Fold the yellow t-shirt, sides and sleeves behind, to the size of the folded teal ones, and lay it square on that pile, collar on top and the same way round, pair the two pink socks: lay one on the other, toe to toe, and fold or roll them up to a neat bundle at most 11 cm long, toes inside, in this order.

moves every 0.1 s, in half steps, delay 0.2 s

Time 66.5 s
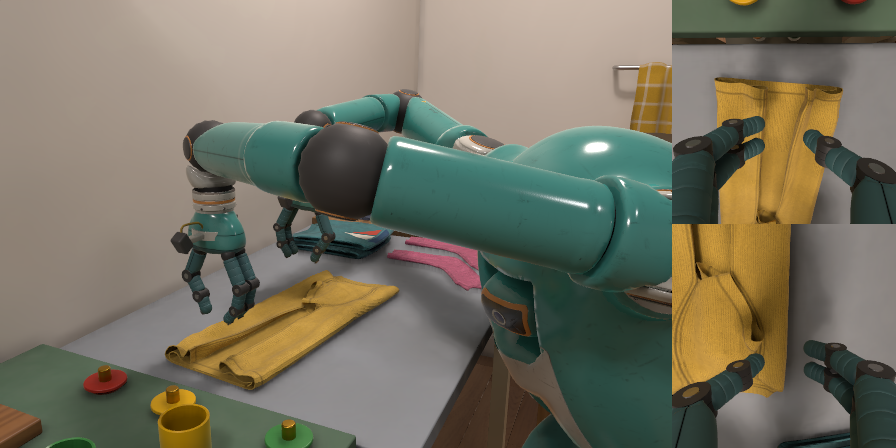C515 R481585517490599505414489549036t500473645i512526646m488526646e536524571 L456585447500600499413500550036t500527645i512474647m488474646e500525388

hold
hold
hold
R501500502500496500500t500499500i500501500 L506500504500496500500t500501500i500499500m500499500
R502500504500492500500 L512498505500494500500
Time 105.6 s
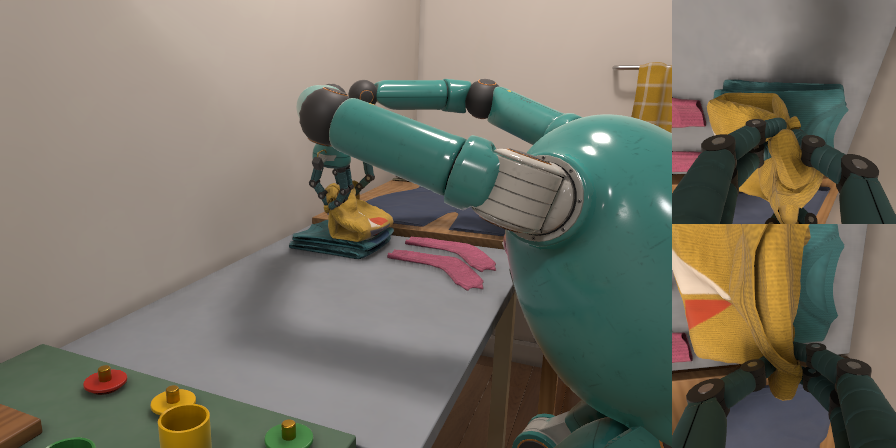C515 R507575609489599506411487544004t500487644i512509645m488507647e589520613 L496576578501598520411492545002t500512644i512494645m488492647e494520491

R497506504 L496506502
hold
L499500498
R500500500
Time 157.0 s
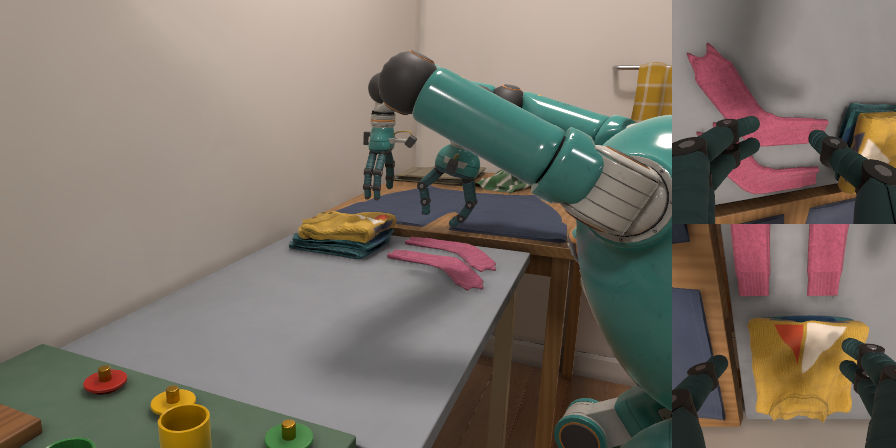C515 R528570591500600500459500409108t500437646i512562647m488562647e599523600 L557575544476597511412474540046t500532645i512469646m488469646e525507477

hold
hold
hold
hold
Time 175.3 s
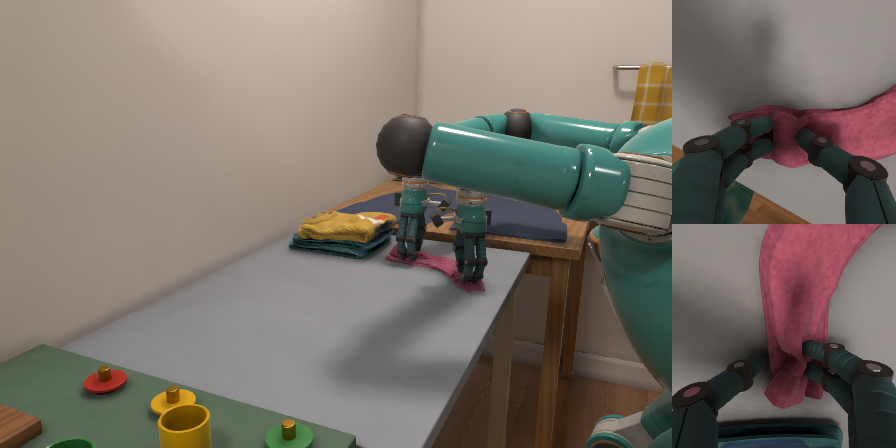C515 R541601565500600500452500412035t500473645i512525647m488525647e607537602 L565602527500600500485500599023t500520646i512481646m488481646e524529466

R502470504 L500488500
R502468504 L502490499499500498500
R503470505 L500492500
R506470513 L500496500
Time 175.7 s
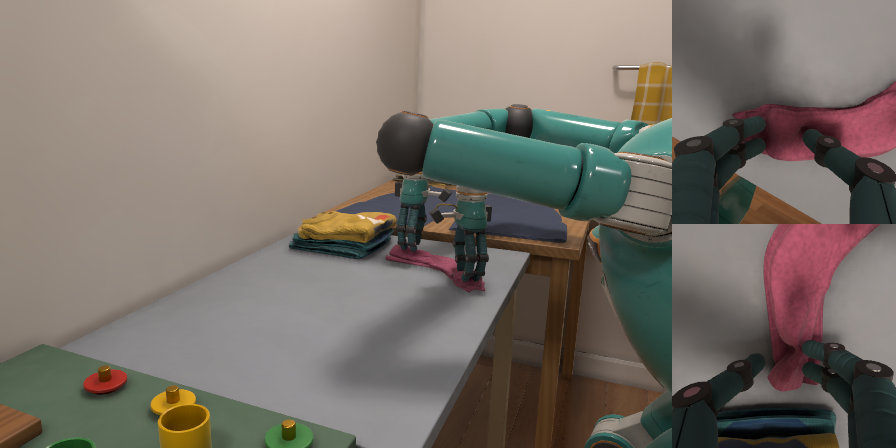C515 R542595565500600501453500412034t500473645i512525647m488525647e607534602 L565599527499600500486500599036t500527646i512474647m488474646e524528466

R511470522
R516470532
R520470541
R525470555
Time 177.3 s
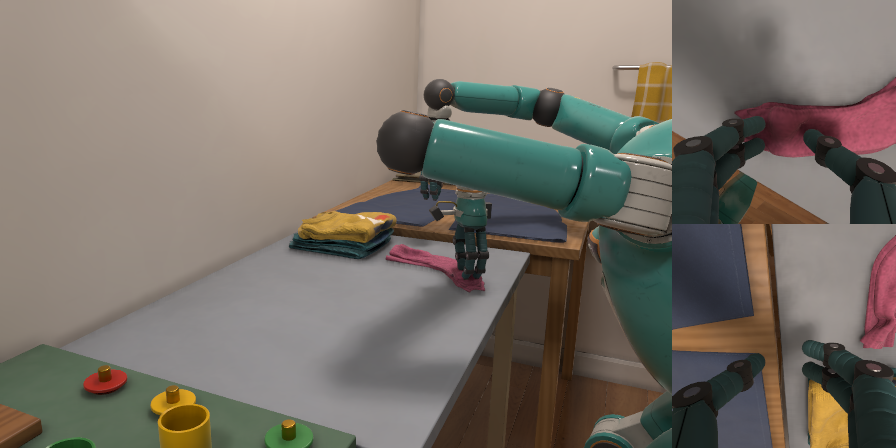C515 R558574601500600500453500412034t500473645i512525647m488525647e631525618 L565598527500600500485500599036t500527646i512474647m488474646e524528465

hold
L501502497
L503502496
L502504495
L504504494
L503506492
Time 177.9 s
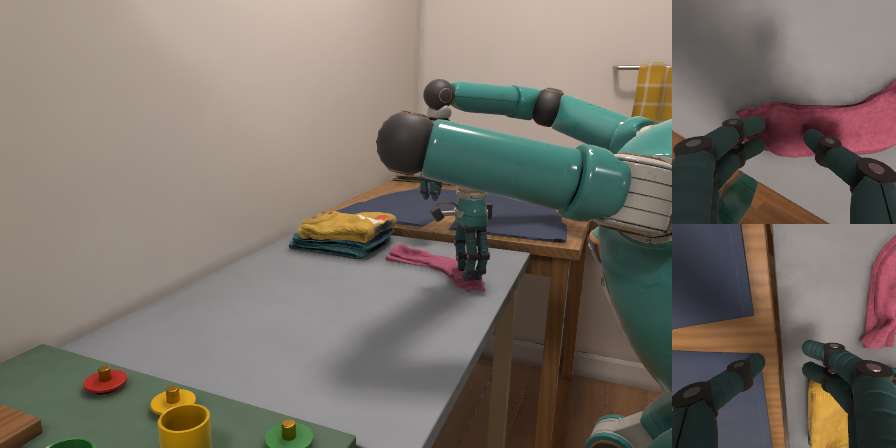C515 R558574601500600500453500412034t500473645i512525647m488525647e631525618 L565599526500600500486500599036t500527646i512474647m488474646e524528465

L504506494
L504504494
L503502496
hold
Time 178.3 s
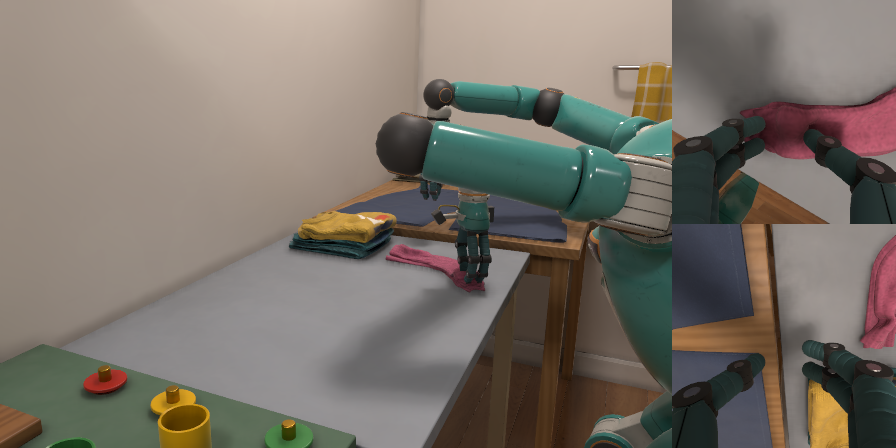C515 R558574601500600500453500412034t500473645i512525647m488525647e631525618 L566600525500600500486500599036t500527646i512474647m488474646e524528465

hold
L500500500
L500502500
L500506500
L500508500
L500506500
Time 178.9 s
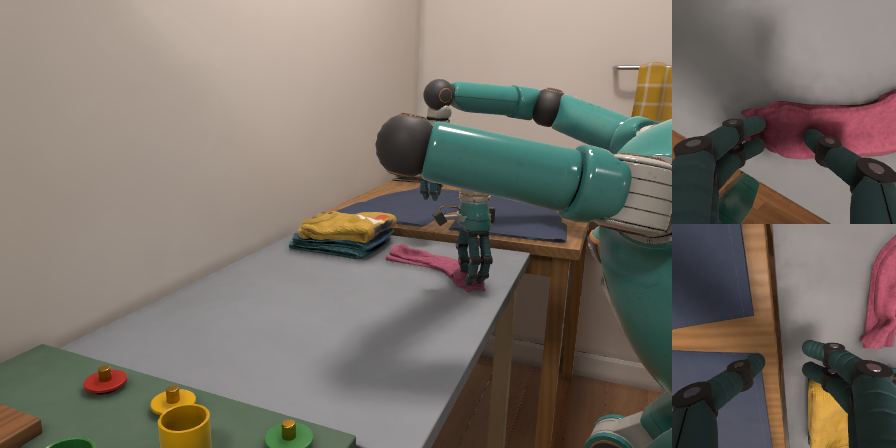C515 R558574601500600500453500412034t500473645i512525647m488525647e631525618 L566600524500600500485500599036t500527646i512474647m488474646e524529464

L500506500
L500508500
L500508500
L500508500
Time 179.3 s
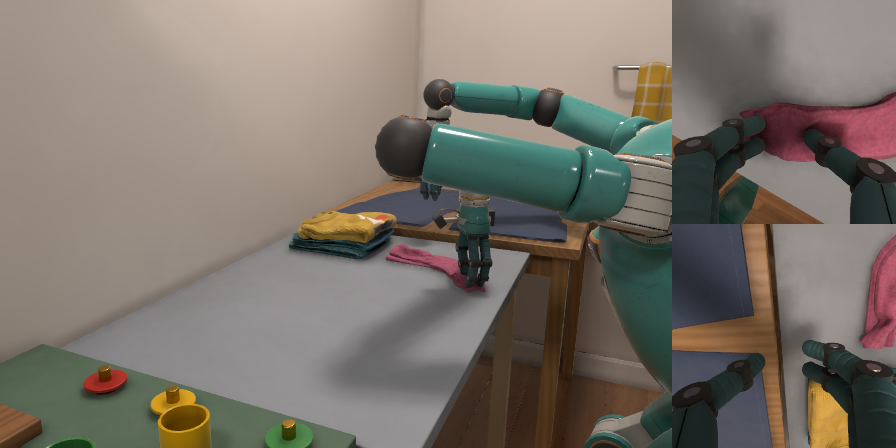C515 R558574601500600500453500412034t500473645i512525647m488525647e631525618 L566602525500600500485500599036t500527646i512474647m488474646e524529465

hold
L501506497
hold
hold
Lm500500501
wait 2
L500506500t500496500i500505500m500505500
L500508504
L499506507t500496500i500505500m500505500
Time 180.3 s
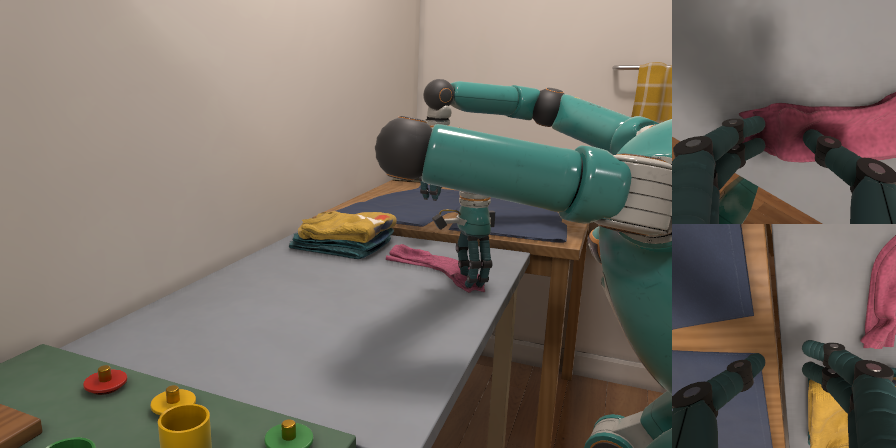C515 R558574600500600500453500412034t500473645i512525647m488525647e631525618 L566602525500600500485500599036t500527645i512474647m488474647e524530464

L499506507t500496500i500505500m500505500
L499506507t500496500i500505500m500505500
L499506507t500496501i500505500m500505500
L499506507t500497501i500505500m500505500
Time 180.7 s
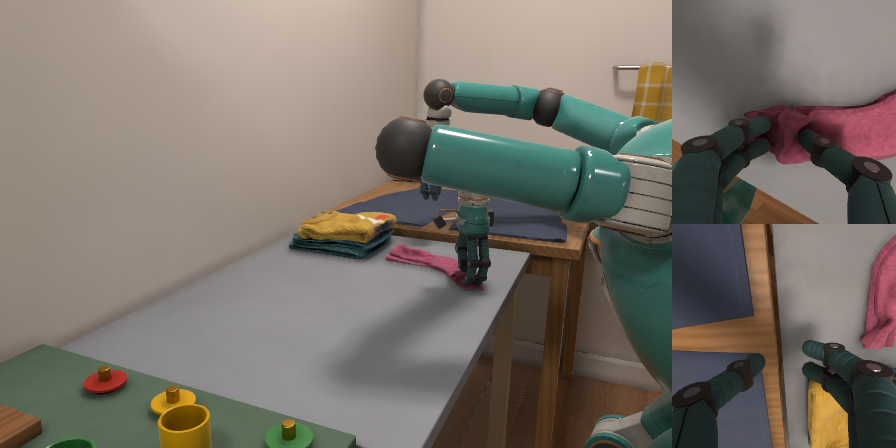C515 R558574600500600500453500412034t500473645i512525647m488525647e631525618 L566602526500600500485500599025t500521645i512480647m488480646e524530466

L499506507t500497501i500505500m500504500
L499506507t500496501i500505500m500504501
L499506507t500497501i500505500m500504501
L498506505t500497501i500505500m500504500
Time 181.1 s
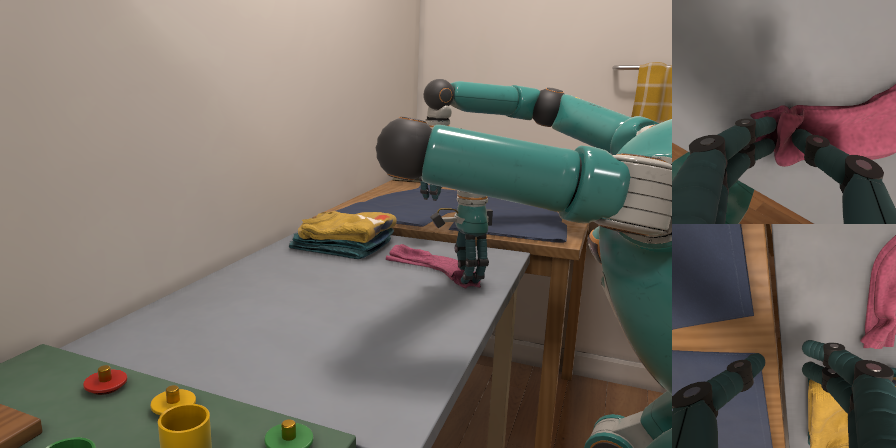C515 R558574600500600500453500412034t500473645i512525647m488525647e631525618 L566602528500600500485500599014t500515645i512485647m488485646e524530467

Lt500496501i500506500m500506500
Lt500496501i500506500m500506500
Lt500495500i500506499
Lt500500499i500507499m500506500
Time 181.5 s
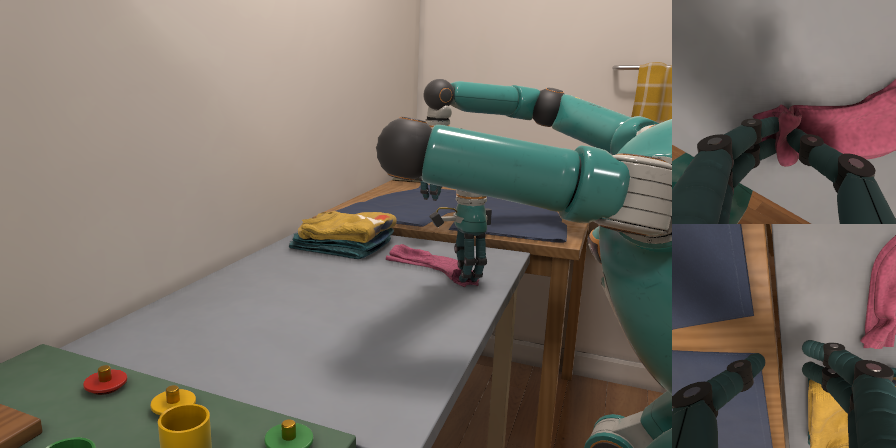C515 R558574601500600500453500412034t500473645i512525647m488525647e631525618 L566602529500600500485500599004t500511646i512490647m488489647e524530468

Lt500500499i500507499m500506499
Li500507499m500507499
L500506500i500507499m500507499
L500506500t500499500
Lt500489496i500511495m500509496
Lt500478489i500519490m500517491
Lt500469482i500525485m500523486
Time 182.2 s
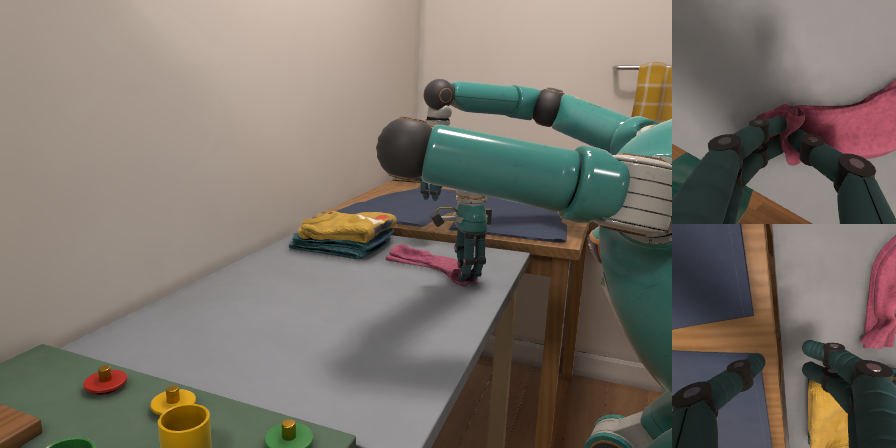C515 R558574600500600500453500412034t500473645i512525647m488525647e631525618 L566602529500600500485500599000t500512646i512496648m488496647e524530468

Lt500470482
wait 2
L498500501
hold
L497496504498500501500
L496490506498498501500
L494482510498496501500
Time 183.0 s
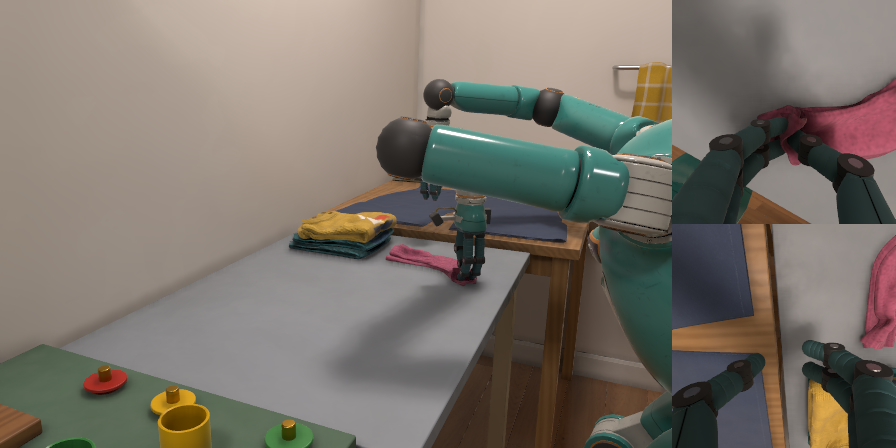C515 R558574601500600500453500412034t500473645i512525647m488525647e631525618 L565602529500600500485500599000t500511645i512497647m488497646e524530468

L493480512497494499500
L491480513495492498500
L490480516495490498500
L490480516496488500500
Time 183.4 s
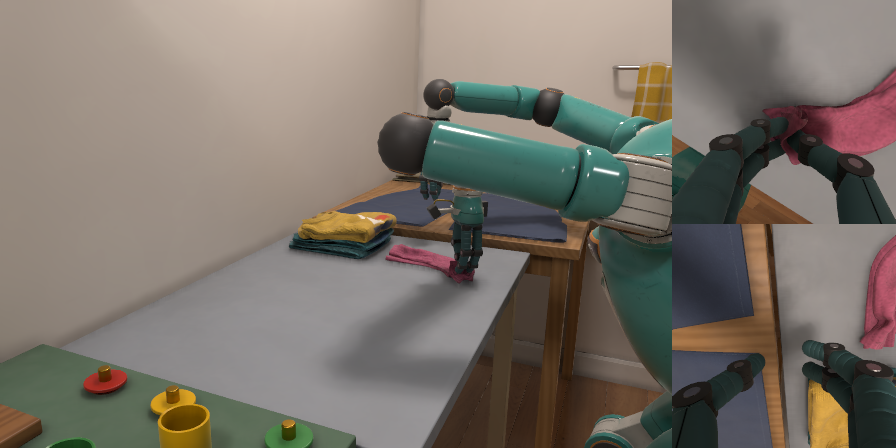C515 R558574601500600500453500412034t500473645i512525647m488525647e631525618 L564598531500600498482502598000t500511645i512497647m488497646e525529469

L491480518496488500500
L487480520493486499500
L486482522492482497500
L486482525491478495500
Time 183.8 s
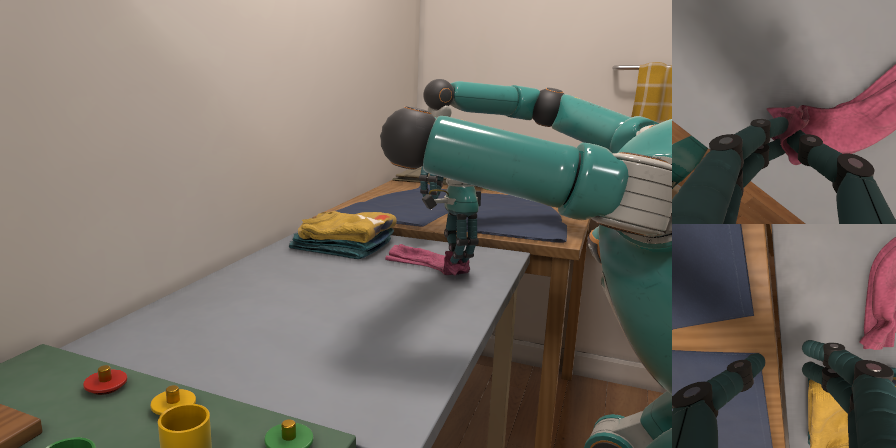C515 R558574601500600500453500412034t500473645i512525647m488525647e631525618 L562594535501600494474506596000t500511645i512497647m488497646e526527472

L486484525491478495500
L486486525489478496500
L486492522492478497500
L491496513495486498500t500472483
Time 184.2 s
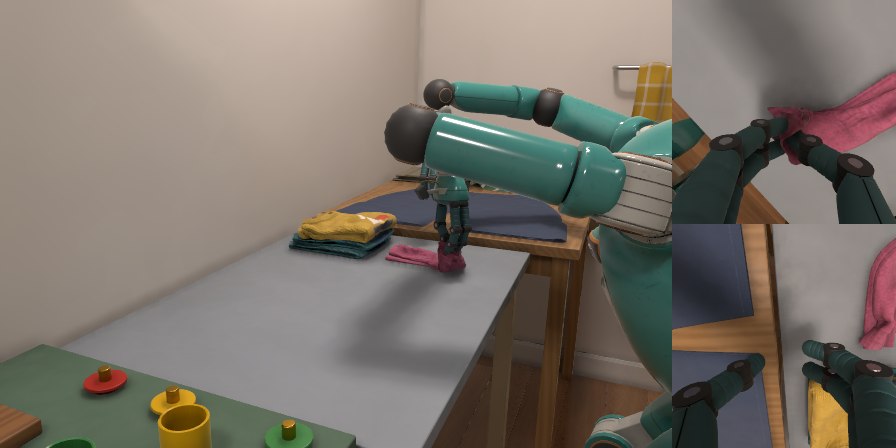C515 R558574601500600500453500412034t500473645i512525647m488525647e631525618 L559590540506599487460514590000t500510645i512497647m488497646e528526477

hold
hold
L495502509496490497500
L489502519493480495500
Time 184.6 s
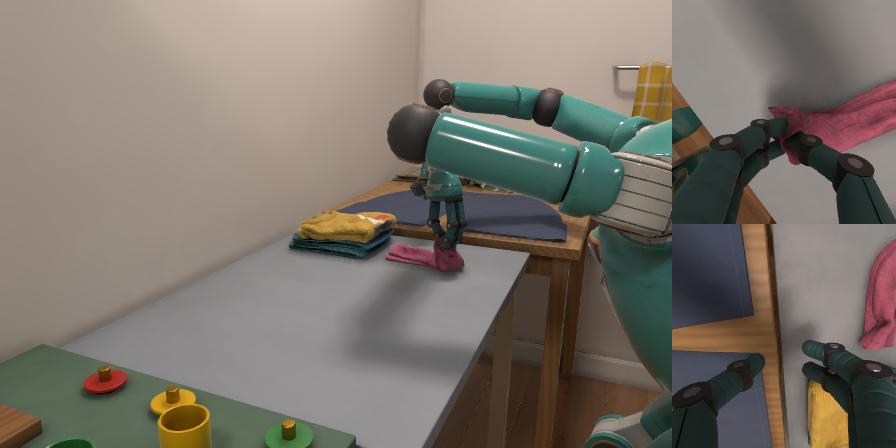C515 R558574601500600500453500412034t500473645i512525647m488525647e631525618 L558589542508598484453518586000t500510645i512497647m488497646e530526481

L486506522490474494500
L486510520490476494500
L486514520491476491500
L487514520491478491500
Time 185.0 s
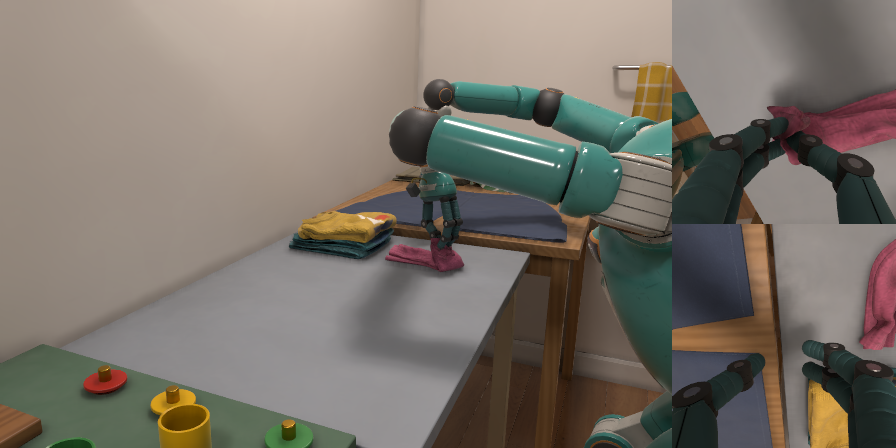C515 R558574601500600500453500412034t500473645i512525647m488525647e631525618 L556590546514597481442524577000t500510645i512497647m488497646e531528484

L486514518492482493500
L488512517492484493500
L488512517494486492500
L490514516495486494500
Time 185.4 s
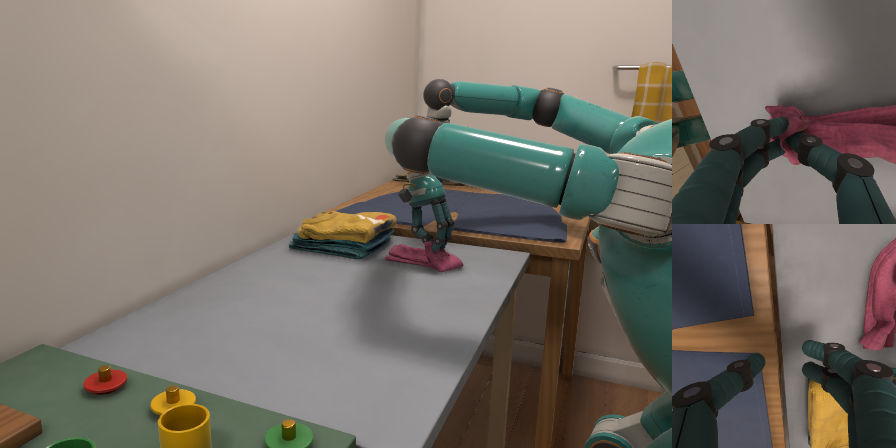C515 R558574601500600500453500412034t500473645i512525647m488525647e631525618 L553593550524594477433533566000t500510645i512497647m488497646e533532489

L489514514495488494500
L488512512495490494500
L492510511495494494500
L494508510496496495500
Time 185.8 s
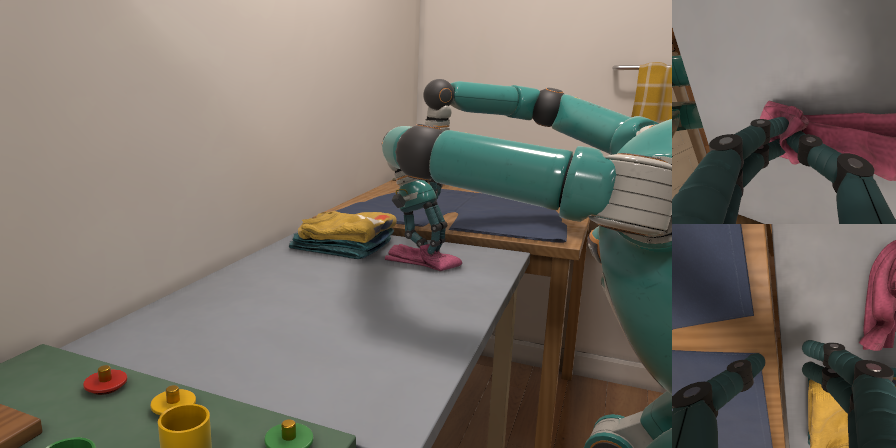C515 R558574601500600500453500412034t500473645i512525647m488525647e631525618 L551596553531592475429540558000t500510645i512497647m488497646e535535493

L495508507498496496500
L497506504
hold
hold
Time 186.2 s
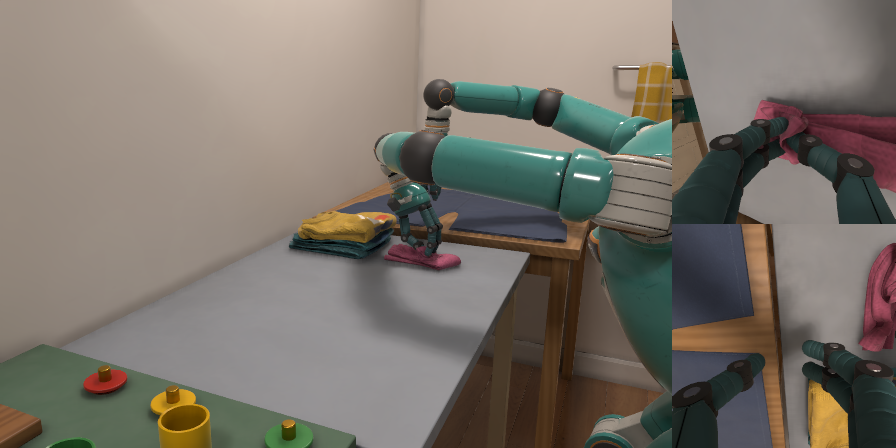C515 R558574601500600500453500412034t500473645i512525647m488525647e631525618 L549597555535590474428544554000t500510645i512497647m488496646e537538496

L498500501
L498500501
hold
hold
hold
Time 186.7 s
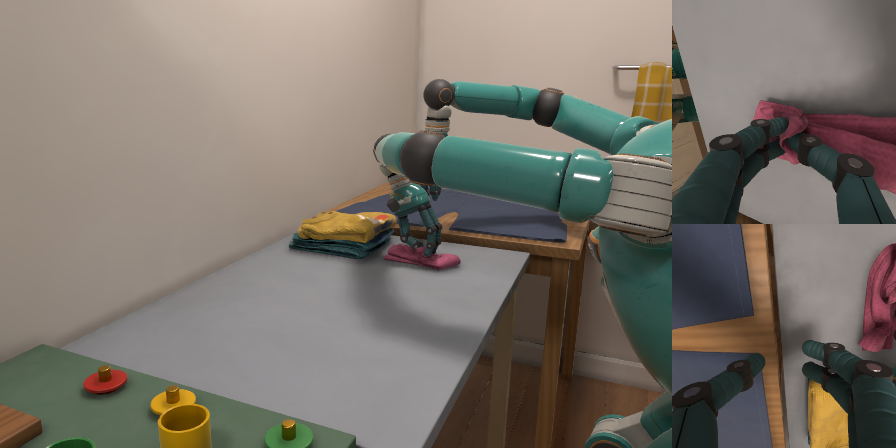C515 R558574601500600500453500412034t500473645i512525647m488525647e631525618 L549597555535590474428544554000t500510645i512497647m488496646e537538497

L498500501502498504500
L496500502504498509500
L493498504509500513500
L491498504510500515500
L491498504512498516500
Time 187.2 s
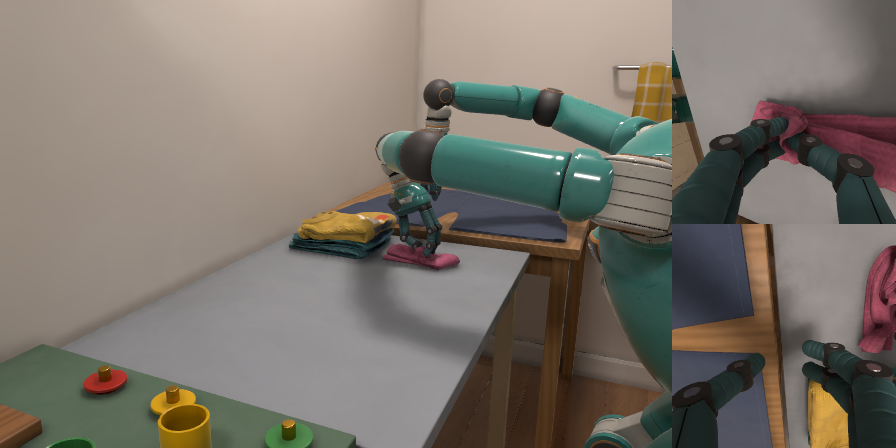C515 R558574601500600500453500412034t500473645i512525647m488525647e631525618 L549597556531592476426539555000t500510645i512497647m488497646e536538496

L493498504512498516500
L493498504511498517500
L492500506510498515500e496478488
L494500505509498513500
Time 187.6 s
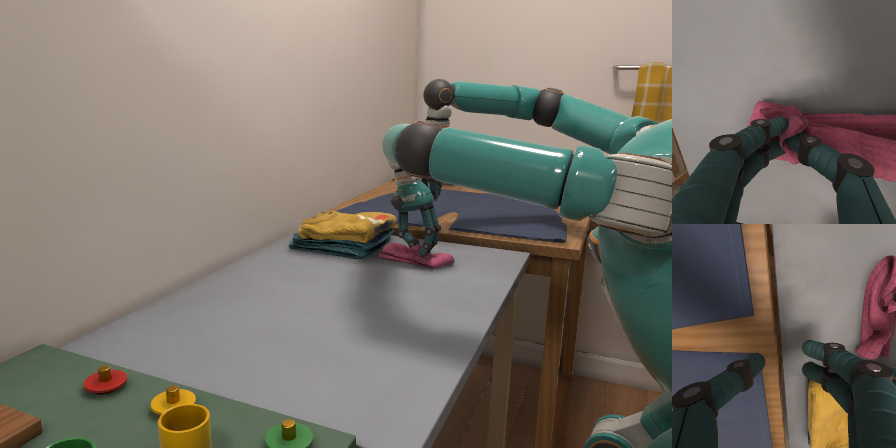C515 R558574601500600500453500412034t500473645i512525647m488525647e631525618 L547597557520597485422525557000t500510645i512497647m488497646e534534492

L495498503508500512500
hold
hold
hold
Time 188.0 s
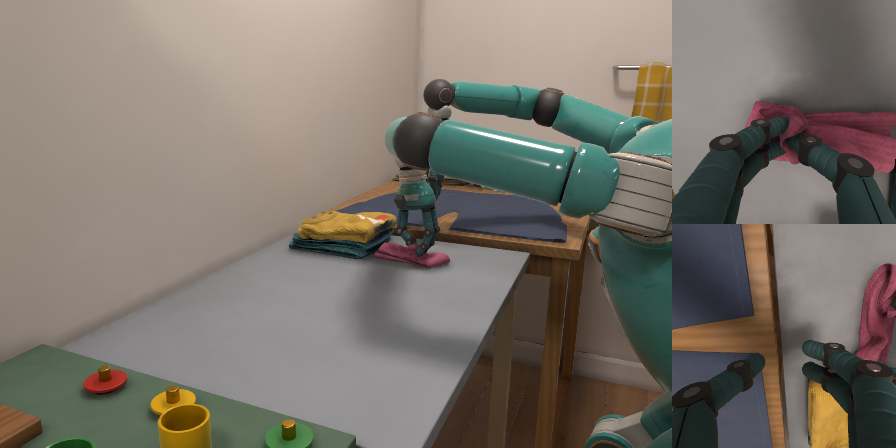C515 R558574601500600500453500412034t500473645i512525647m488525647e631525618 L545597558511599491420514558000t500510645i512497647m488497646e533530489

Lt500475485i500520488m500518489
Lt500490494i500505495m500504496
L500500500501498502500t500507500i500487499m500487500
Lt500514501i500481500m500481501
L500500500503500501500t500516501i500480500m500480501
L500500500504500503500t500511501i500487501m500487501
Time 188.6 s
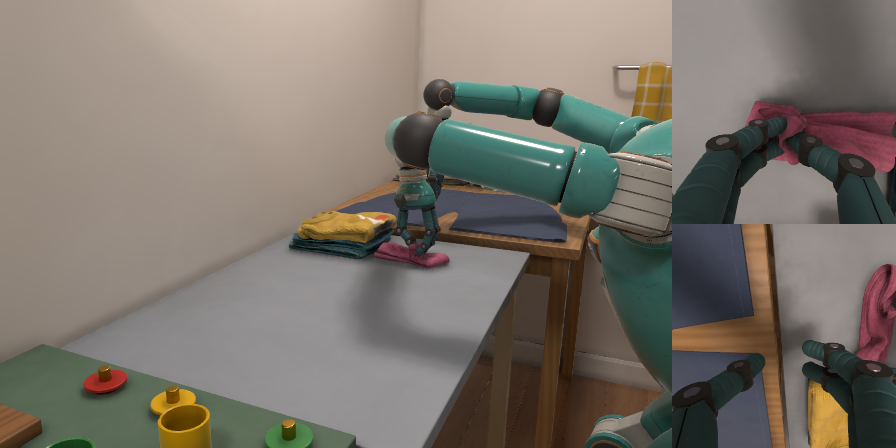C515 R558574601500600500453500412034t500473645i512525647m488525647e631525618 L545597558511599491420514558000t500510644i512494646m488494646e533530489

Lt500504500i500495500m500495500
L500498500502500504500m500500499
Lt500499500i500501500m500501500
L500498500504500503500
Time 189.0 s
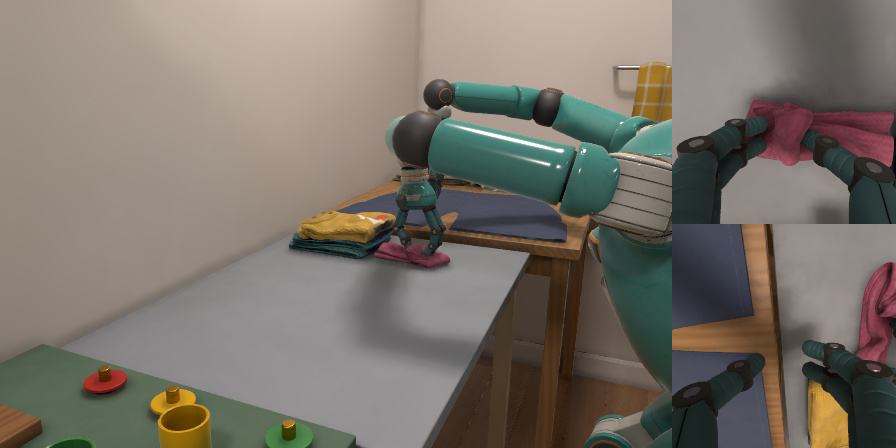C515 R558574600500600500453500412034t500473645i512525647m488525647e631525618 L545597558509599493419512558032t500525645i512476647m488476647e533529488

L499496498504500503500
L500494500502500504500
L502490499503500505500
L502486499503498505500
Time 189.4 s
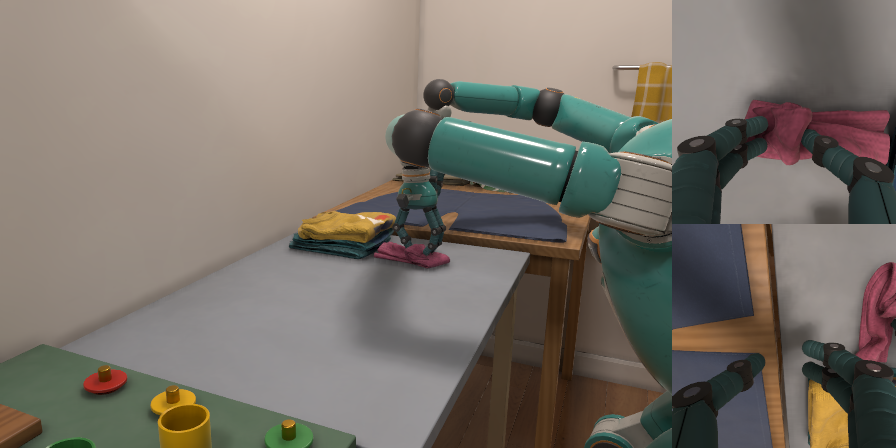C515 R558574601500600500453500412034t500473645i512525647m488525647e631525618 L545596558507600495419509558031t500524645i512477647m488477647e532529487

L502482499504496505500
L502478499505496506500
L502478499503496505500
L504478498502496504500
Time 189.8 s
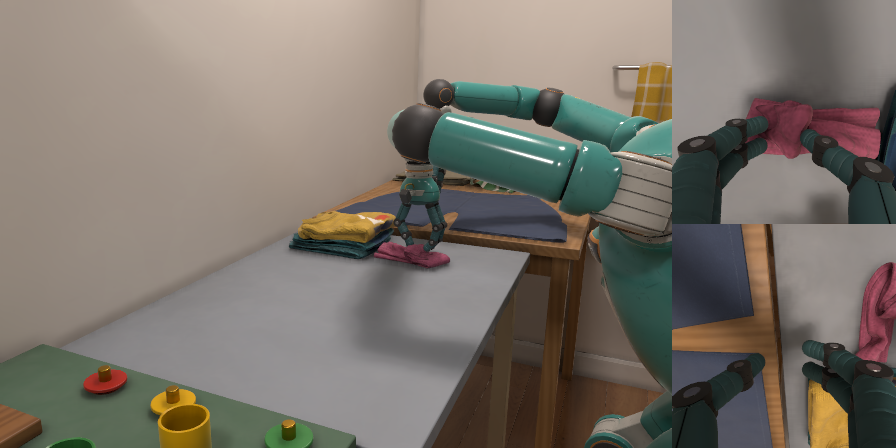C515 R558574601500600500453500412034t500473645i512525647m488525647e631525618 L546594558504600498418505557030t500524645i512477647m488477647e532526486

L504482498502496504500
L504484498
L505488497500496500500
L507488496500496500500
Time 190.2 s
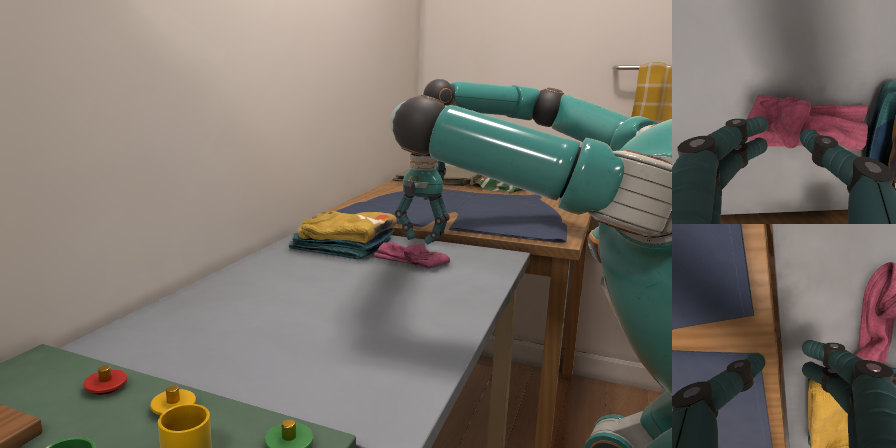C515 R558574601500600500453500412034t500473645i512525647m488525647e631525618 L546589557500600500416500555030t500524645i512477647m488477647e532523484

L510490493500496500500
L515490490500496500500
L517492489500494500500
L518492491
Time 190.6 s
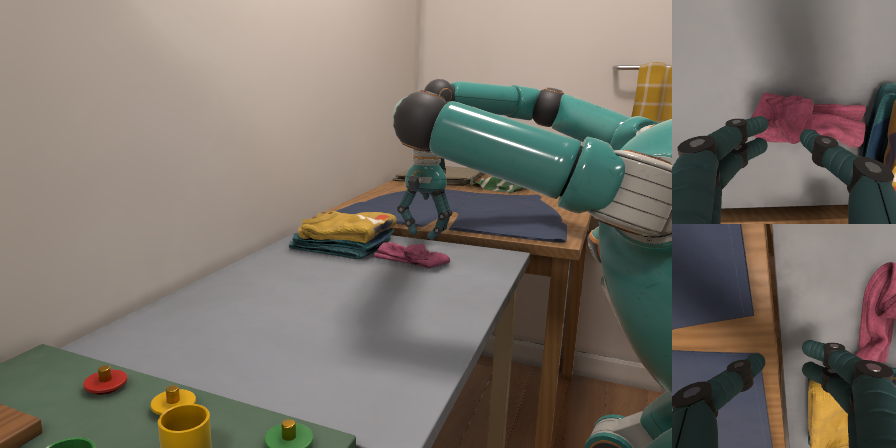C515 R558574601500600500453500412034t500473645i512525647m488525647e631525618 L548587556500600500415500552030t500524645i512477647m488477647e532521484

L516494492500496500500
L513496491500496500500
L510498493
L509500496
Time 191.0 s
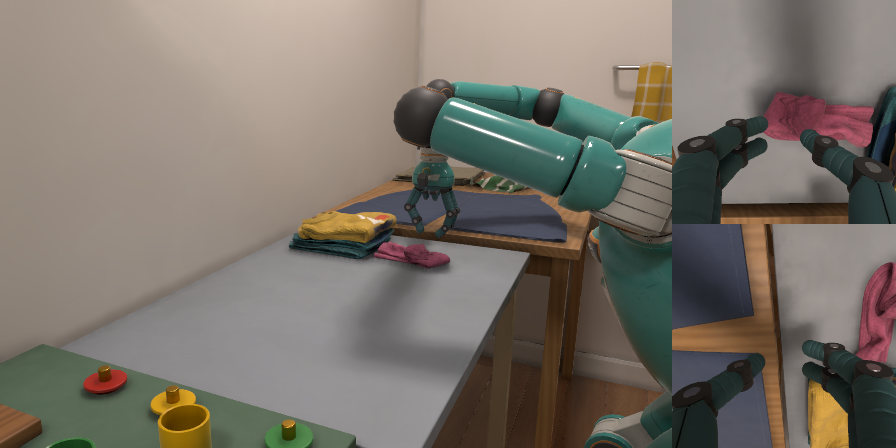C515 R558574601500600500453500412034t500473645i512525647m488525647e631525618 L551585554500600500413500549030t500524645i512477647m488477647e532520482

hold
hold
hold
L501502497
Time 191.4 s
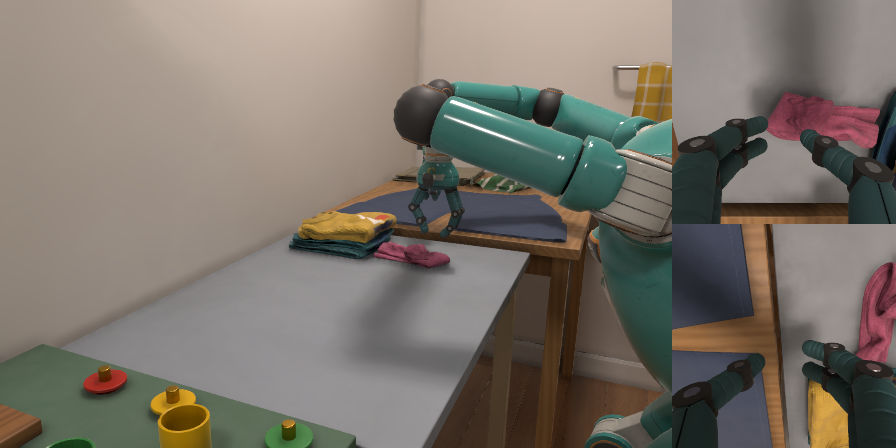C515 R558574601500600500453500412034t500473645i512525647m488525647e631525618 L553585553500600500413500549030t500524645i512477647m488477647e532519482

L503508496500502500500
L504514494501506502500
L505518491501508502500
L504522489503508501500
L505526491504510503500
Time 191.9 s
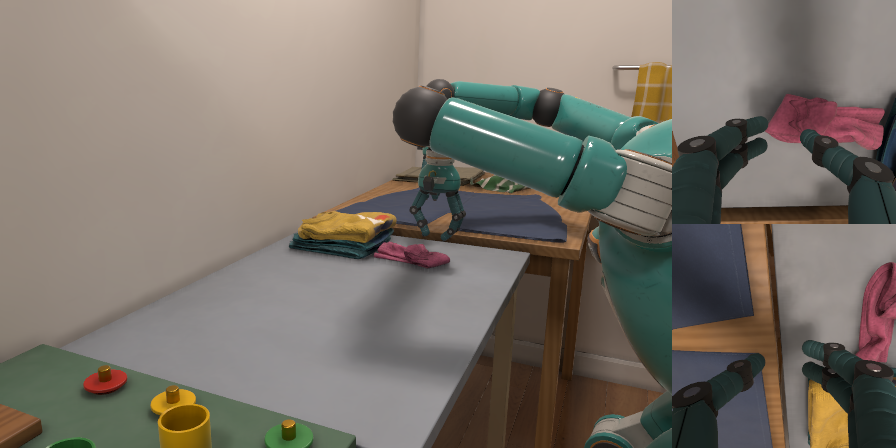C515 R558574601500600500453500412034t500473645i512525647m488525647e631525618 L554587552499600500414499551030t500524645i512477647m488477647e532520481

L505526493502512504500
L505526493502510504500
L504526494502510504500
L500526496501510502500
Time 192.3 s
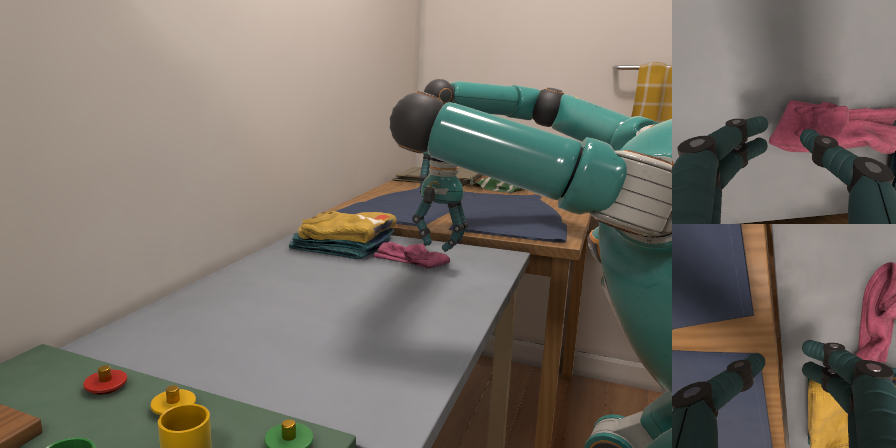C515 R558574601500600500453500412034t500473645i512525647m488525647e631525618 L555592550497600502418496557030t500524645i512477647m488477647e531522480

L501526497501510502500
L502524499501508502500
L502518499501506502500
L500512500501504502500
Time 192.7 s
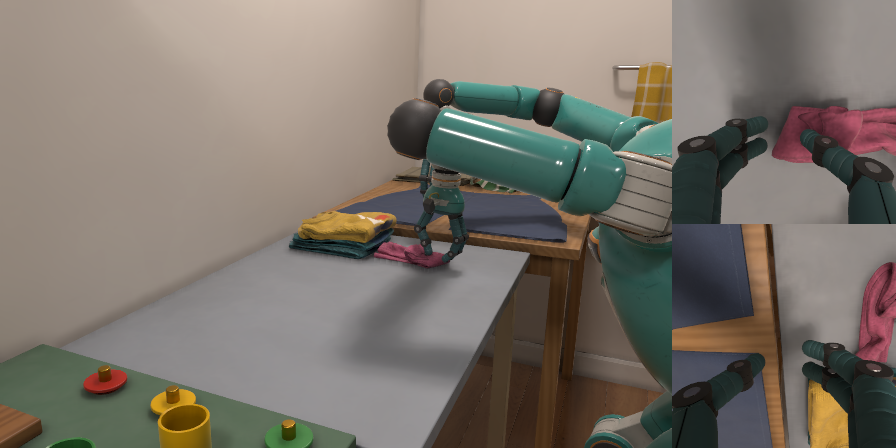C515 R558574601500600500453500412034t500473645i512525647m488525647e631525618 L555598549496600504422494563030t500524645i512477647m488477647e530524480

hold
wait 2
L500502500
L500504500
L500506500
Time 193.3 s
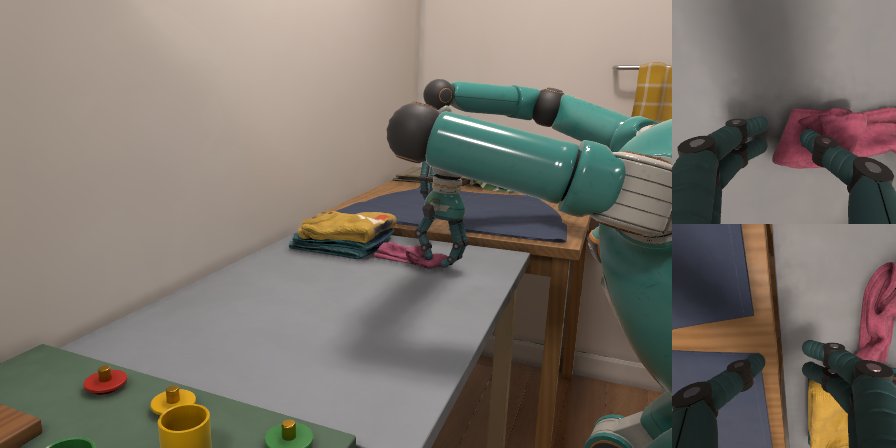C515 R558574601500600500453500412034t500473645i512525647m488525647e631525618 L555600549495600504424493565030t500524645i512477647m488477647e529526480

L500506500
L500508500
L500508500
L500506500
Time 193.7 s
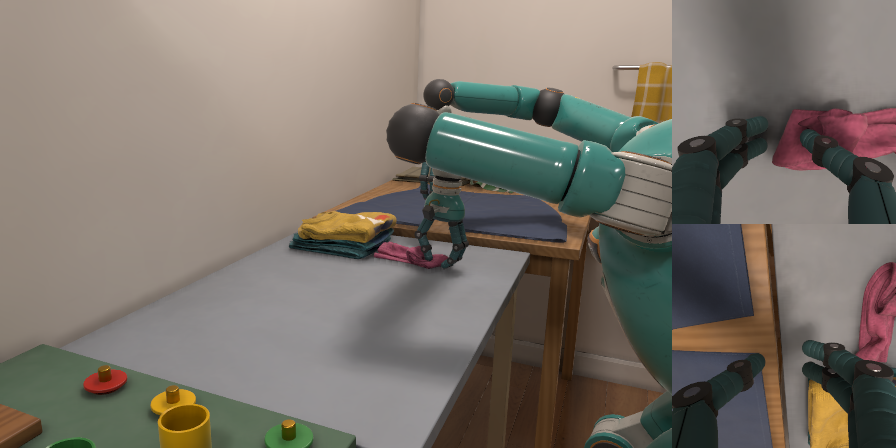C515 R558574601500600500453500412034t500473645i512525647m488525647e631525618 L555601549495600504424493565030t500524645i512477647m488477647e529526480

L500504500500502500500
L500506500
hold
hold
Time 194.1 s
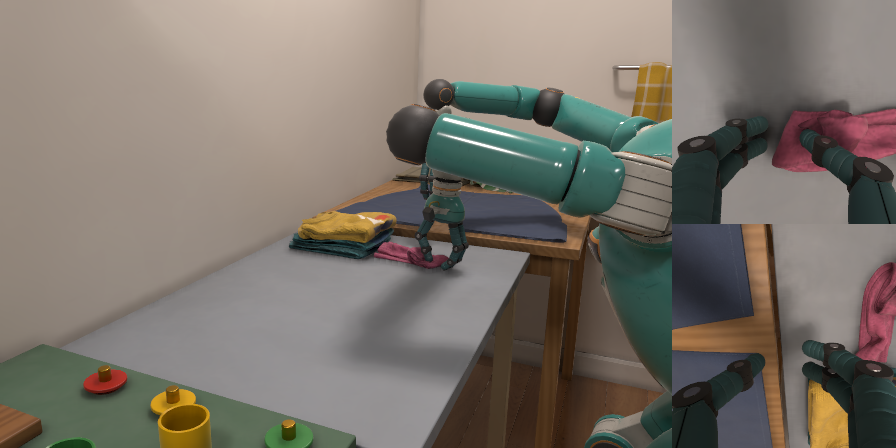C515 R558574600500600500453500412034t500473645i512525647m488525647e631525618 L555601549495600505424493565030t500524645i512477647m488477647e529527480

L500506500t500501501
hold
Lt500502501
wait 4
Lt500501501i500501500m500501500
L498506501t500496501i500505500m500505500
L496506502t500496500
L495506503t500495500i500505500m500505500
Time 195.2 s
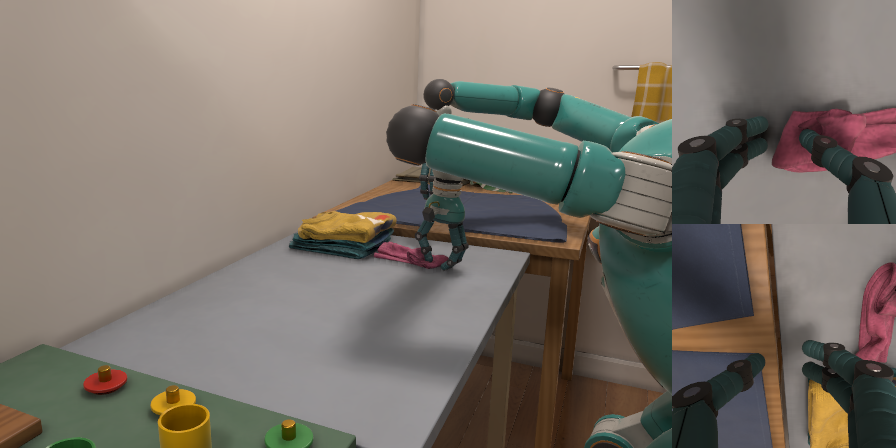C515 R558574600500600500453500412034t500473645i512525647m488525647e631525618 L555602550494600505424492565029t500523645i512477647m488477647e529527480

L495508503499500498500t500495500i500505500m500506500
L495506503i500505500m500505500
L496506502t500496501i500505500m500506500
L496506502t500496501i500505500m500506500
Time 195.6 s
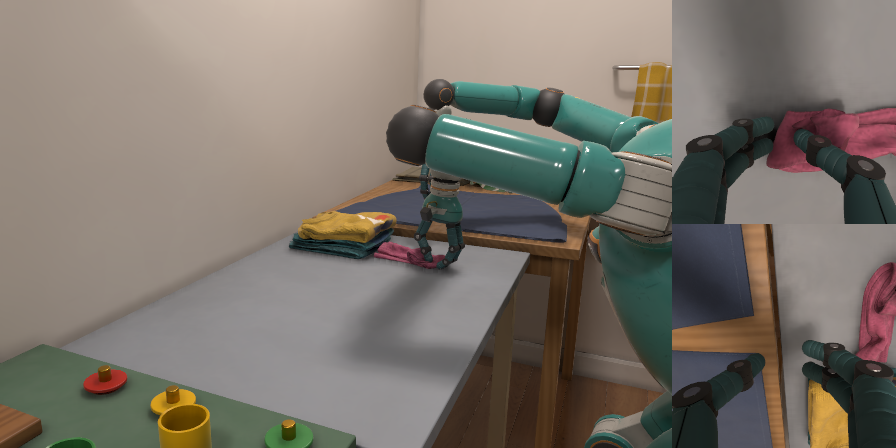C515 R558574600500600500453500412034t500473645i512525647m488525647e631525618 L554601550494600505424492565017t500517645i512483647m488483647e529527480

L495508504t500496500i500505500m500506500
L495508504t500495500i500505500m500506500
L496506502t500495500i500505500m500506500
L498506501i500506500m500506500
